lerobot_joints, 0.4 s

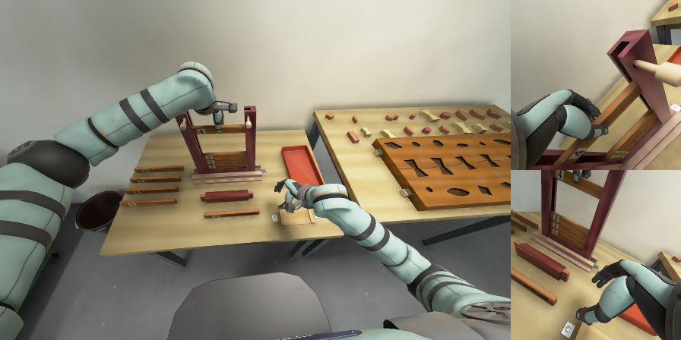R joints 15 37 -28 134 47 -91 88, 400 -125 837, 1 39 -92, 100 -3 0, 49, tips 13 8 104, 18 70 106, 3 70 106. L joints 81 36 -55 87 82 -100 89, 601 53 977, -7 -2 -100, -100 8 6, 7, tips 13 -30 105, 18 -50 104, 4 -49 102. Torso joints 228. Base. Camera 148 -9 1343, 59 -8 -80, -11 -99 2
{"right_j1.pos": 14.9, "right_j2.pos": 37.2, "right_j3.pos": -27.7, "right_j4.pos": 133.9, "right_j5.pos": 47.5, "right_j6.pos": -90.6, "right_j7.pos": 87.5, "right_grip.pos": 61, "right_thumb_x.pos": 13.0, "right_thumb_y.pos": 8.3, "right_thumb_z.pos": 104.5, "right_index_x.pos": 18.0, "right_index_y.pos": 70.0, "right_index_z.pos": 105.6, "right_middle_x.pos": 3.4, "right_middle_y.pos": 70.5, "right_middle_z.pos": 105.6, "left_j1.pos": 81.0, "left_j2.pos": 36.1, "left_j3.pos": -55.2, "left_j4.pos": 86.8, "left_j5.pos": 81.7, "left_j6.pos": -99.6, "left_j7.pos": 89.0, "left_grip.pos": 9, "left_thumb_x.pos": 12.8, "left_thumb_y.pos": -30.1, "left_thumb_z.pos": 105.2, "left_index_x.pos": 18.0, "left_index_y.pos": -50.3, "left_index_z.pos": 103.7, "left_middle_x.pos": 3.8, "left_middle_y.pos": -49.5, "left_middle_z.pos": 102.5, "t1.pos": 227.9, "forward.pos": 0.0, "left.pos": 0.0, "turn_left.pos": 0.0}

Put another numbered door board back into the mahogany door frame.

{"right_j1.pos": 14.9, "right_j2.pos": 37.2, "right_j3.pos": -27.7, "right_j4.pos": 133.9, "right_j5.pos": 47.4, "right_j6.pos": -90.6, "right_j7.pos": 87.5, "right_grip.pos": 61, "right_thumb_x.pos": 13.1, "right_thumb_y.pos": 8.2, "right_thumb_z.pos": 104.4, "right_index_x.pos": 18.0, "right_index_y.pos": 70.4, "right_index_z.pos": 105.7, "right_middle_x.pos": 3.4, "right_middle_y.pos": 70.3, "right_middle_z.pos": 105.7, "left_j1.pos": 73.2, "left_j2.pos": 34.0, "left_j3.pos": -58.2, "left_j4.pos": 86.3, "left_j5.pos": 69.1, "left_j6.pos": -90.6, "left_j7.pos": 87.7, "left_grip.pos": 0, "left_thumb_x.pos": 13.3, "left_thumb_y.pos": -41.0, "left_thumb_z.pos": 101.6, "left_index_x.pos": 17.7, "left_index_y.pos": -45.8, "left_index_z.pos": 102.3, "left_middle_x.pos": 3.3, "left_middle_y.pos": -44.7, "left_middle_z.pos": 100.5, "t1.pos": 227.9, "forward.pos": 0.0, "left.pos": 0.0, "turn_left.pos": 0.0}
